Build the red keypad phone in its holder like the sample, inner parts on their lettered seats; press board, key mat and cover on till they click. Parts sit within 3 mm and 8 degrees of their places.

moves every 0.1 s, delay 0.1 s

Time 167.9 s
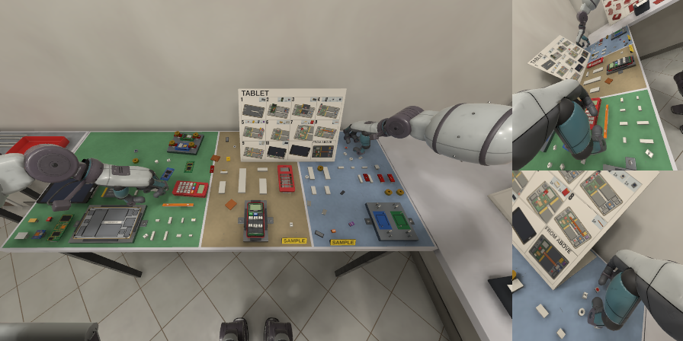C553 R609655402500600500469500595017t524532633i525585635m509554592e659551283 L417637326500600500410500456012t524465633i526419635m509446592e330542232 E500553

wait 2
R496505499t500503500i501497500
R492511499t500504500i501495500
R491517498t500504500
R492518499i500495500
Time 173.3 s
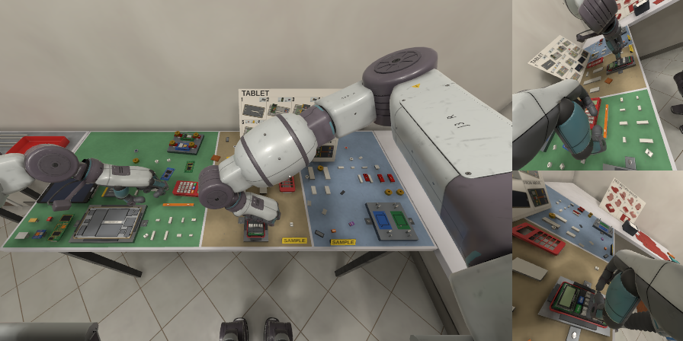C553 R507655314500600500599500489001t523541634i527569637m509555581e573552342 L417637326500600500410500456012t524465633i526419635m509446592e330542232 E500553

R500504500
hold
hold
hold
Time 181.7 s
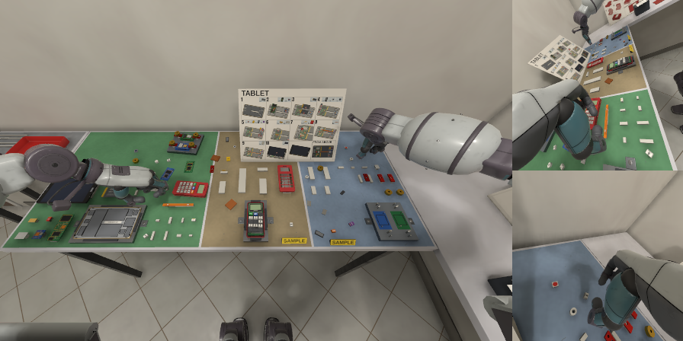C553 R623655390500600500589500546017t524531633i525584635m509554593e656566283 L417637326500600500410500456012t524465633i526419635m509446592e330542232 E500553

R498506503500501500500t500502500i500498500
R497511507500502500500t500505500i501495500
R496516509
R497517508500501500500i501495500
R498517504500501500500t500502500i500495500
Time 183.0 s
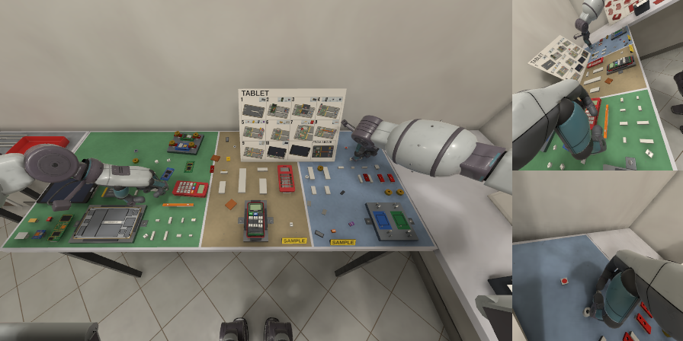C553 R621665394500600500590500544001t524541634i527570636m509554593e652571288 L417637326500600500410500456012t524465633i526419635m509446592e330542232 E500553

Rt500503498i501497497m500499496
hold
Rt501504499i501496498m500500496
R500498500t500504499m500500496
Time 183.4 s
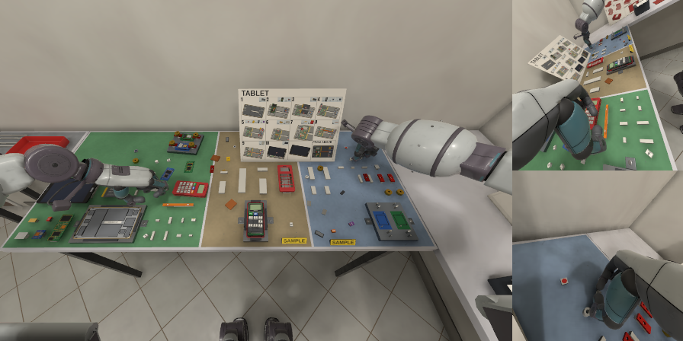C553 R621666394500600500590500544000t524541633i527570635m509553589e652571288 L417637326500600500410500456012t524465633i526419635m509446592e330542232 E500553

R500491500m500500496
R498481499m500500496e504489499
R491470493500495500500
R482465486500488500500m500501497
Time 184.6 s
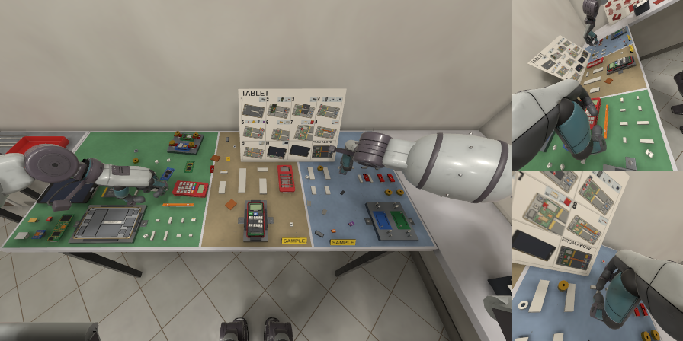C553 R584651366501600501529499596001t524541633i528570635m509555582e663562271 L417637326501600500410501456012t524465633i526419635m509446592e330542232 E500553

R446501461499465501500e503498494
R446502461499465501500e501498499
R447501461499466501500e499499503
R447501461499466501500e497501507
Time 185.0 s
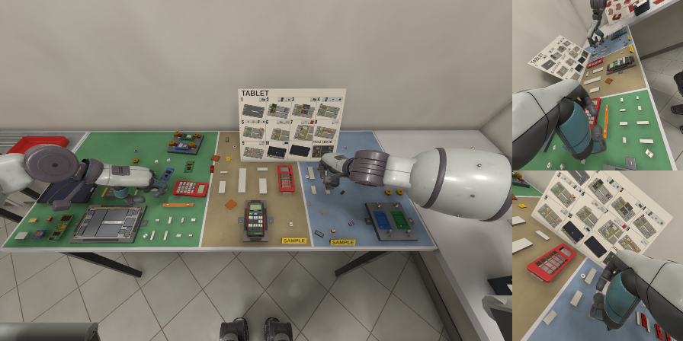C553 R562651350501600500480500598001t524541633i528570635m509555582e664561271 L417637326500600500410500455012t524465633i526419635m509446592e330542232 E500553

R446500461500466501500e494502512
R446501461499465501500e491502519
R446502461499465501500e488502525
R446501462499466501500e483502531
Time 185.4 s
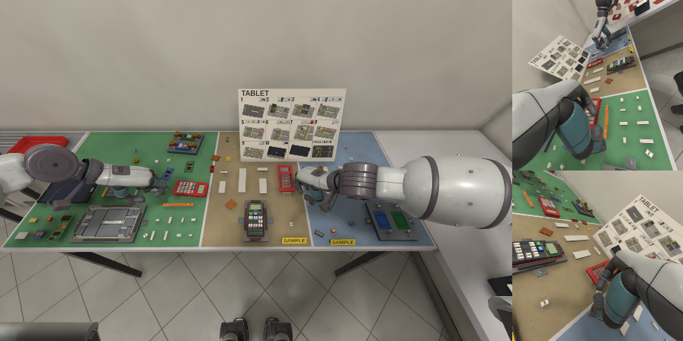C553 R540651334501600501436500577001t524541633i528570635m509555582e660563278 L417637326500600500410500456012t524465633i526419635m509446592e330542233 E500553

R447500462499466501500e478501537
R447500462499466501500e473499543
R450502464499468500500
R456502469499472500500
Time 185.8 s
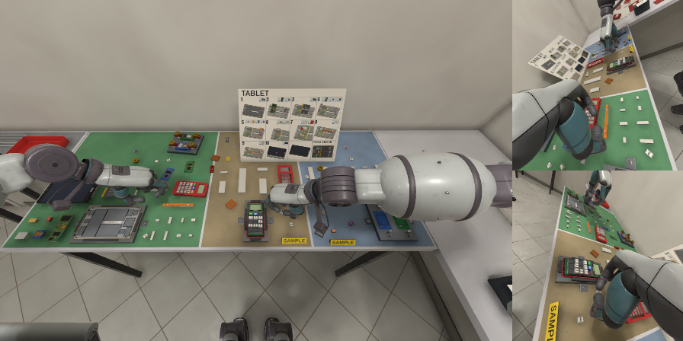C553 R518651317500600501408500539001t524541633i528570635m509555582e649563295 L417637326500600500410500456012t524465633i526419635m509446592e330542232 E500553

R467506476498479500500
R478509484499486501500
R489510492499493501500
R496509497
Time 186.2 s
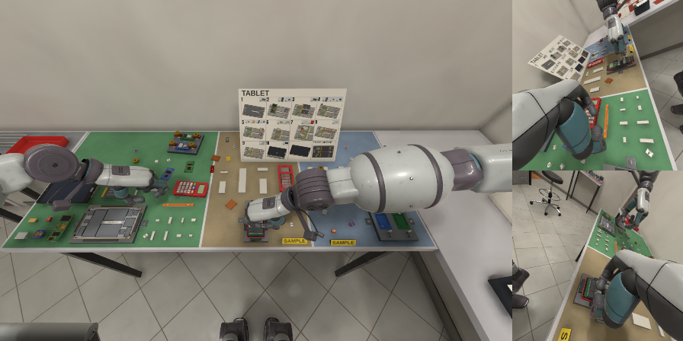C553 R506654308500600501401500513001t524541633i528570635m509555582e641564305 L417637326500600500410500456012t524465633i526419635m509446592e330542232 E500553

R499506499499499500500
R500504499
hold
R500501500
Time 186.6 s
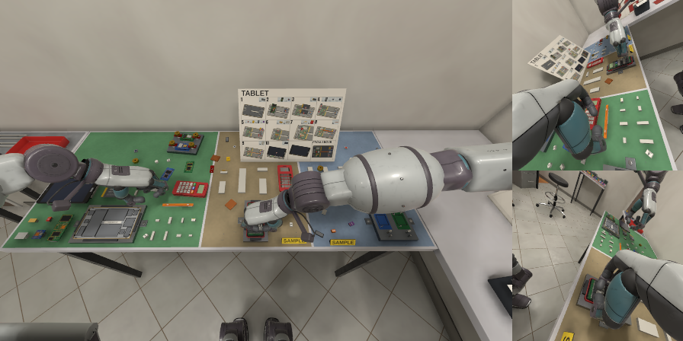C553 R506656308500600500401500511001t524541633i528570635m509555582e640565305 L417637326500600500410500456012t524465633i526419635m509446592e330542232 E500553

hold
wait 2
R499504500500499500500
R499508500500498500500
R499508500
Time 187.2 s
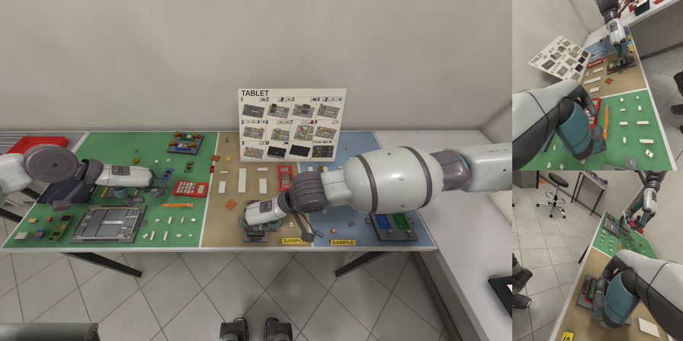C553 R505657308500600500401500510001t524541633i528570635m509555582e639565306 L417637326500600500410500456012t524465633i526419635m509446592e330542232 E500553

R499505501
hold
R500501500
hold
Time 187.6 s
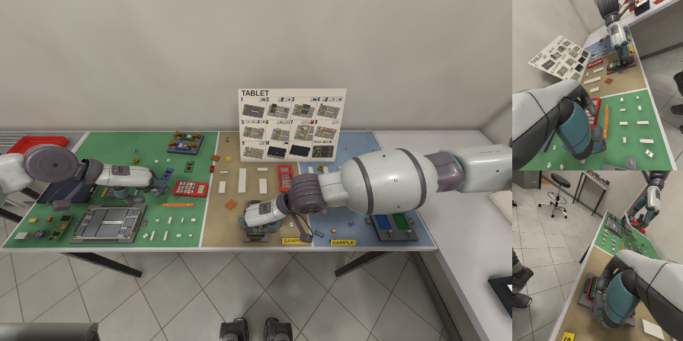C553 R505659308500600500400500509001t524541633i528570635m509555582e639566306 L417637326500600500410500456012t524465633i526419635m509446592e330542232 E500553

hold
hold
R500500500500498500500t500502499i500498499e499495503 L509501499t500503500i499496500
R500501500t500501500i500499500e498494504 L520502498
R500501501500498500500t500499500i500501500 L536504498500501500500
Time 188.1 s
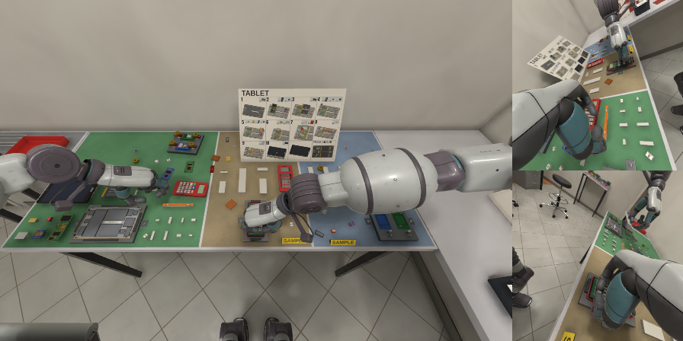C553 R505659308500600500400500508001t524541633i527570635m509555582e638565307 L421637326501600500410501455015t524467633i525416635m509446592e330542235 E500553

R501499500 L549505497500502501500i500499500
R503491501500500500500t500498500i500502500 L559505496500502500500e509498550
R508483501t500496500i499506500m500500504 L563506495500502500500e513497558
R525479503500502500500t500494500i499509500m500500507 L564505495500502500500
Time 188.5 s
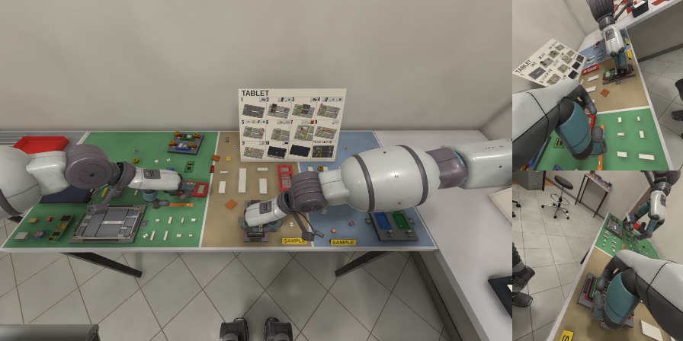C553 R506657308500600500400500507003t524539633i527571635m509555582e638563307 L440639324500600500409500457016t524468633i525416635m509446592e332542248 E500553

R544479504500504500500i499508500m500500507 L565505494500503500500
R558483505500505500500t500498500m500500506e545468451 L565506494
R564488506500505500500t500501500m500500504e543468444 L566506494501502499500
R566491507499505500500t500501500 L565506495501502499500
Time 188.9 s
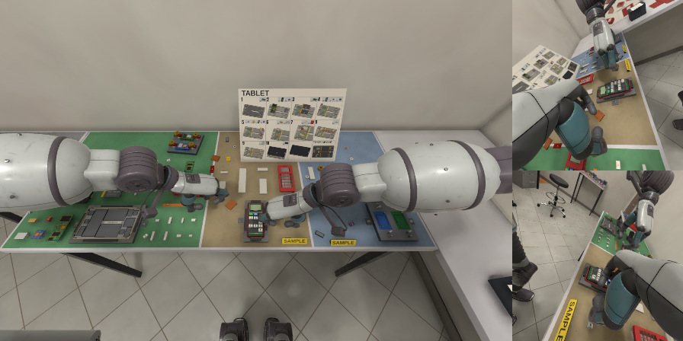C553 R528649310500600501401500513012t524535633i526580635m509554591e656550288 L470642322499600499408499461017t524468633i525416635m509446592e345546282 E500553

R566491507499505500500m500500502 L564506495501502499500
R566492507499504500500 L563507495500502499500e544526555
R565491507500504499500 L563506495500502499500e548525552
R566491507500505499500 L564506495501502500500e552526548
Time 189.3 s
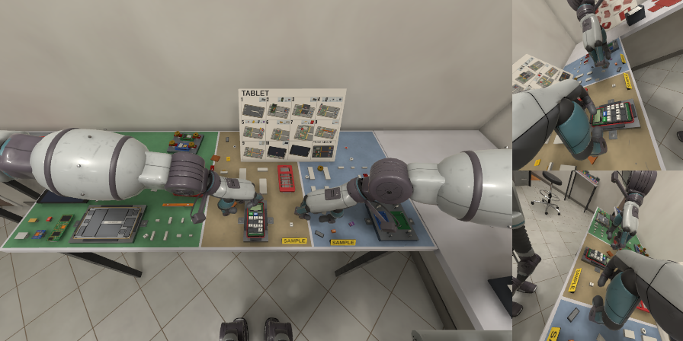C553 R555645313499600501402499520011t524535633i526580635m509554593e670543258 L497645320500600499407499464017t524468633i525416635m509446592e363555305 E500553

R567491507499505499500 L564506495501502500500e555527543
R567492507499505499500 L564507495500502499500e558526540
R566492507499505499500 L563507495500502499500e559525536
R566491507500505499500 L563506495501502499500e561524531
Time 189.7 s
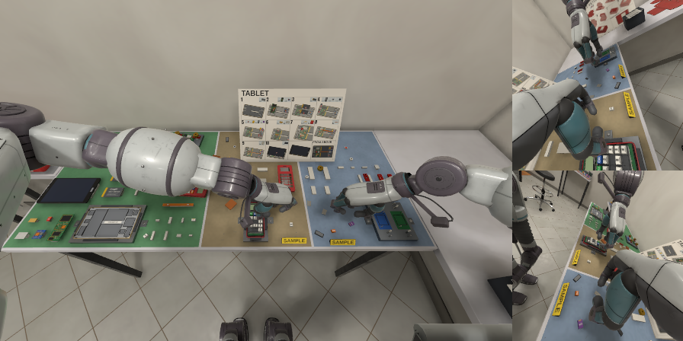C553 R583641316499600500404499527011t524535633i526580635m509554593e675543233 L524647317500600499406499467017t524468633i525416635m509446592e388566323 E500553

R566490508500505499500 L564506495501503500500e563521526
R566491507499505499500 L564506495e564519522
R566491508499505500500 L563507495500502500500e563517518
R566492507500505500500 L558507495500502499500e558516514
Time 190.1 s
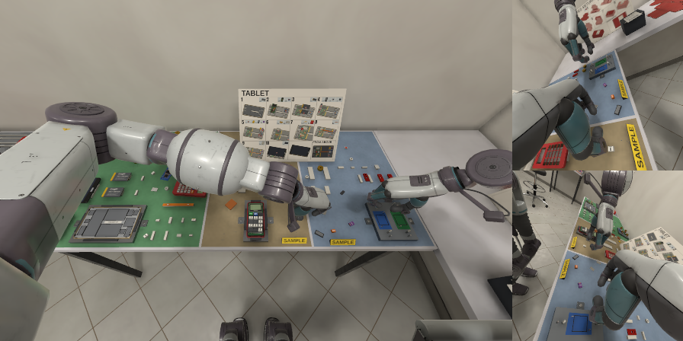C553 R610637320499600500406499534011t524535633i526580635m509554593e675544217 L551650316499600499405499470017t524468633i525416635m509446592e415573333 E500553

R565492507500505499500 L551506497501502499500e550513509
R562491507500505499500 L537506498e537510504
R556491507500504499500 L524505498
R543494505499503499500 L512507499
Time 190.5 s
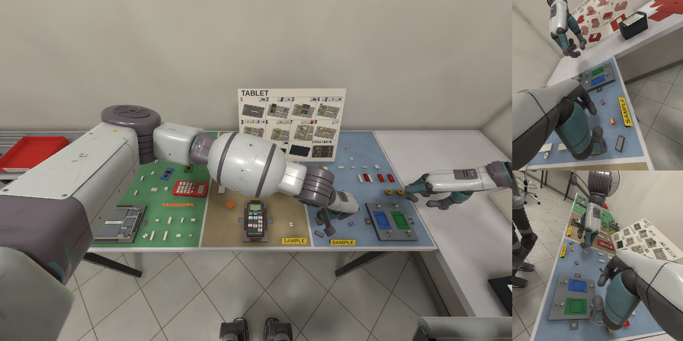C553 R633634322499600501408498540011t524535633i526580635m509554593e674545210 L567652314499600500404499472017t524468633i525415635m509446592e430577336 E500553

R529496504499502498500 L506507500500501499500
R518497503500502498500 L502505501
R511499502500501499500 L500503501
R507500501 L499502500
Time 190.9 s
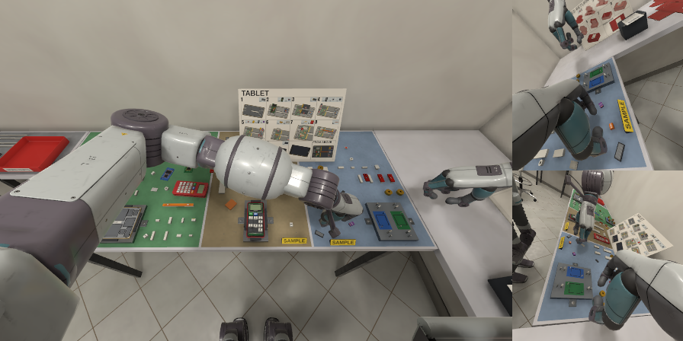C553 R646632323500600501410499543011t524535633i526580635m509554593e674545209 L570654314500600500404500473017t524468633i525415635m509446592e434579335 E500553

R505500500
hold
L500500500
hold
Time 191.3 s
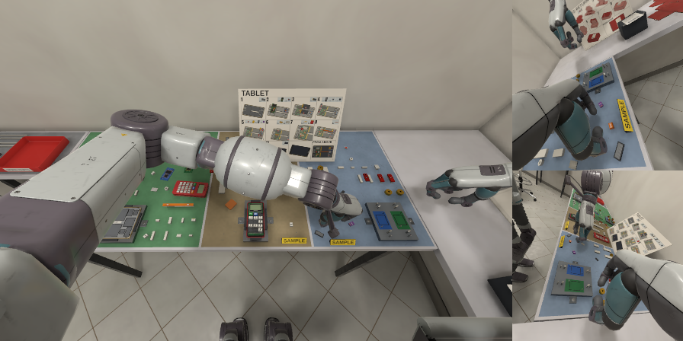C553 R647632323500600500409500542011t524535633i526580635m509554593e674545210 L570655314500600500404500473017t524468633i525415635m509446592e434579335 E500553

hold
L501505495t500497500i500504500
L502511490t500495500i500505500
R500500500 L502516488i501505500
L501516491500501500500i501505500
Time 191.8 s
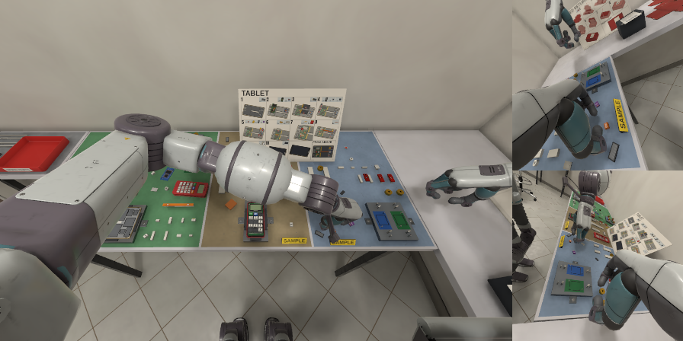C553 R647632323500600500409500542011t524535633i526580635m509554593e674545210 L570659311500600500404500473010t524464633i526420636m509446592e434583334 E500553

L501515493i501505500
L500512497t500499500i500505500
L500509499t500498500i500505500e502503500
L500506500t500497500i500505500e502500501
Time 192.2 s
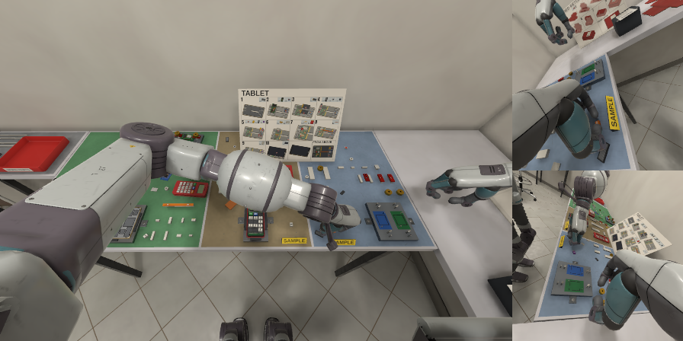C553 R647632323500600500409500542011t524535633i526580635m509554593e674545210 L570664309500600500404500473005t524462633i527426636m509446592e435586333 E500553

Lt500496500i500505500e501500500
Lt500496500i500505500
Lt500496500i500505500
Lt500499499i500502499
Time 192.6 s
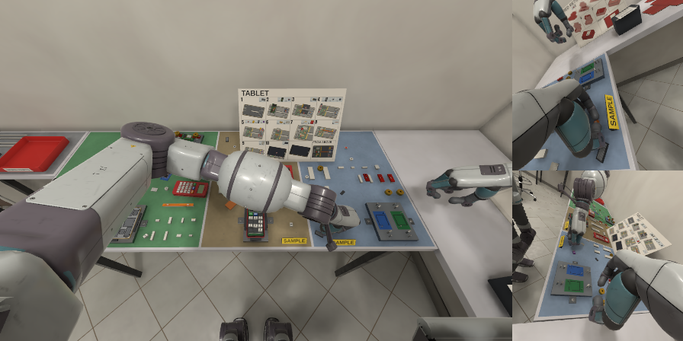C553 R647632323500600500409500542011t524535633i526580635m509554593e674545210 L570664309500600500404500473001t524459634i527430636m509446592e435586333 E500553

Lt501497498i501503497m500500498
Lm500501496
Lt501495498i501505498
Lm500500496
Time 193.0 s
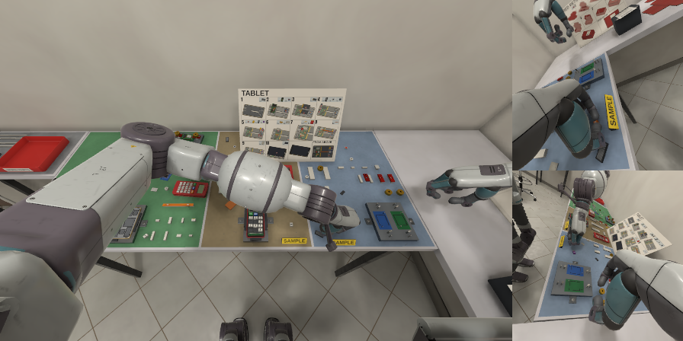C553 R647632323500600500409500542011t524535633i526580635m509554593e674545210 L570664309500600500404500473000t524459633i527431636m509447589e435586333 E500553

L500498500m500500496
L500490500
L498480501m500500496
L488470503500501500500
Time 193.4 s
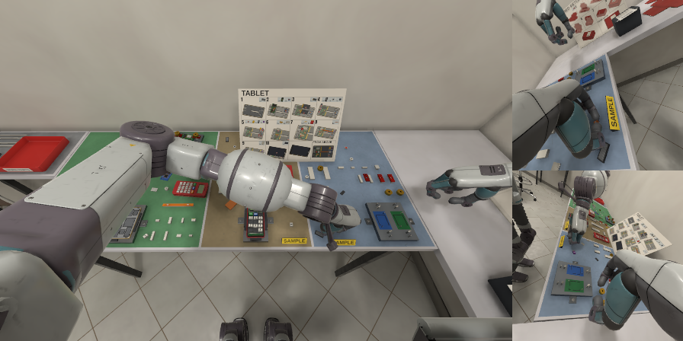C553 R647632323500600500409500542011t524535633i526580635m509554593e674545210 L570660309500600500404500473000t524459634i527431636m509446585e435584333 E500553

L475466505500502500500
L457475509500503500500m500499498e457469503
L443489512500504500500e444470496
L435498514500504501500e436473490
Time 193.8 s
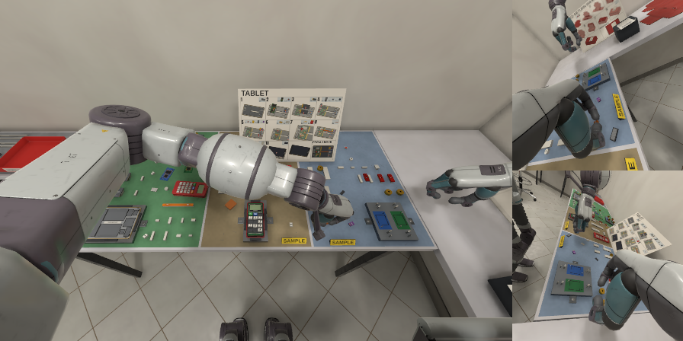C553 R647632323500600500409500542011t524535633i526580635m509554593e674545210 L554650313500600501403501477001t524459634i527431636m509445582e418573334 E500553

L434500515499505501500e436472485
L434501514499505501500e438470481
L435501515499505500500e441466479
L439501513499504500500e448466478
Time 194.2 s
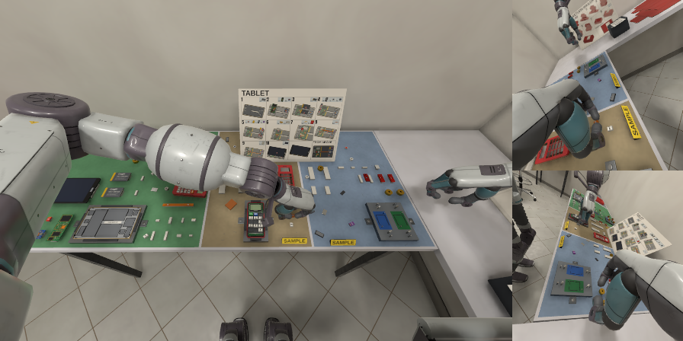C553 R647632323500600500409500543011t524535633i526580635m509554593e674545210 L527650318501600501401501484001t524459634i527431636m509445581e392561326 E500553

L445502512499503501500
L459504509500503501500
L473509506
L486511504499501501500
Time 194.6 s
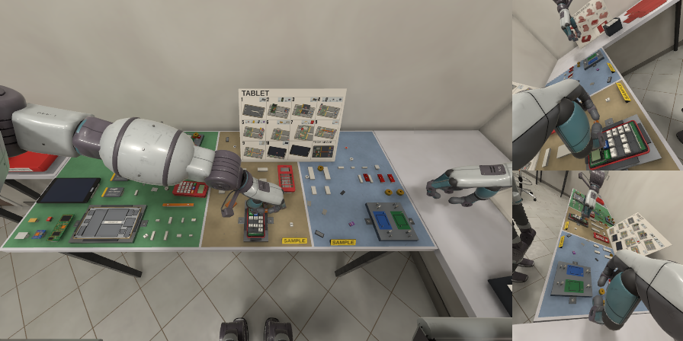C553 R647632323500600500409500543011t524535633i526580635m509554593e675545210 L509652322501600501401501488001t524459634i527431636m509445581e378553319 E500553

L494509502
L498506501
L499504500
L500502500
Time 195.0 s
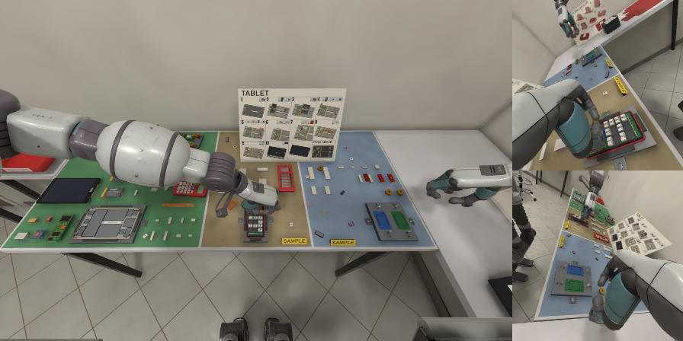C553 R647632323500600500409500542011t524535633i526580635m509554593e674545209 L507655322500600500401500488001t524459634i527431636m509445581e377553318 E500553

hold
hold
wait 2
L499504499500501500500
L499507497
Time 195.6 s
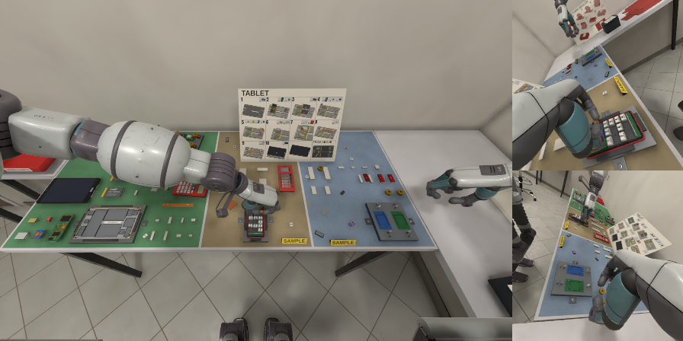C553 R647632323500600500409500542011t524535633i526580635m509554593e674545210 L507656322500600500401500489001t524459634i527431636m509445581e378554318 E500553

L499507498
L499504499
hold
hold
